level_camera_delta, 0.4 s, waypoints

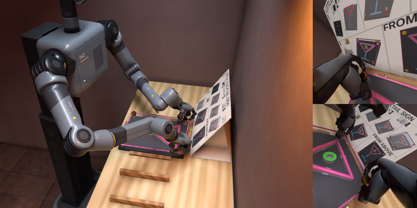R 122 969 954, -1 100 0, 92 1 40, 14, tips 17 25 108, 26 68 109, 6 44 74, -13 40 66. L 165 968 1172, -1 100 -1, -78 -1 -63, 18, tips 17 -24 108, 26 -74 111, 6 -44 75, -13 -40 66. Base. Camera 1006, 1 59 81, 100 -1 0

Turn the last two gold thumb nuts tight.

R500502498501472501498t500503500i500501500m500500500r500500500 L496501501502471501497t500498500i500501498m500500500r500500501 B500500500
